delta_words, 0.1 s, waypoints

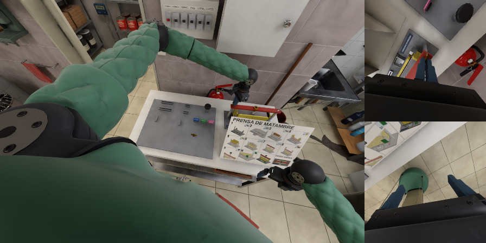R 432 693 94, 0 100 0, 88 0 -48, 110. L 346 666 567, -1 100 0, -21 -1 98, 4. Base. Head 29 57. Camera 854, 0 84 54, 100 0 0

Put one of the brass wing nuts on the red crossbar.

R right 0 tipaway 0 L right 2 down 2 cw 6 close 4 B500500500 E499499
